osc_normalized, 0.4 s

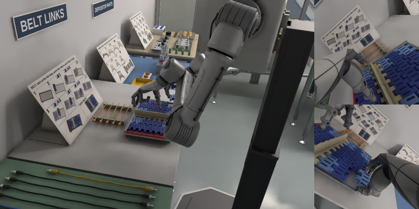R 381 -119 83, 4 2 -100, 96 27 4, 45, tips 13 19 134, 25 80 136, 7 80 135, -11 47 60. L 432 104 116, 0 0 -100, -96 -27 0, 104, tips 9 10 133, 26 -110 135, 7 -113 135, -11 -44 71. Base. Camera -55 1087 729, 36 -80 -48, -90 -44 6

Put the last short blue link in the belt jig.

[-0.008, 0.030, -0.075, 0.000, 0.000, 0.000, 0.42, 0.000, 0.000, 0.000, 0.000, 0.000, 0.000, 0.000, 0.000, 0.000, 0.000, 0.000, 0.000, 0.001, -0.003, 0.000, 0.000, 0.000, 0.000, -1.00, 0.000, 0.000, 0.000, 0.000, 0.000, 0.000, 0.000, 0.000, 0.000, 0.000, 0.000, 0.000, 0.000, 0.000, 0.000]
